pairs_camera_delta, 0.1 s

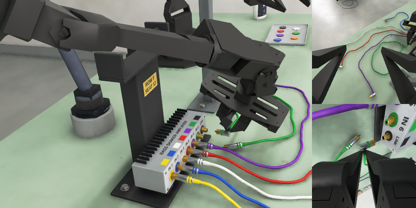R 146 42 699, -3 52 85, -83 -49 27, 6. L 315 -225 820, 36 85 -39, -92 26 -29, 66. Camera 428, -10 -88 -46

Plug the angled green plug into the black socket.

R: position x=-1 y=+0 z=+0 rotation rx=+0.0 ry=+0.0 rz=+0.2 grip=-4 | L: position x=+0 y=+0 z=+0
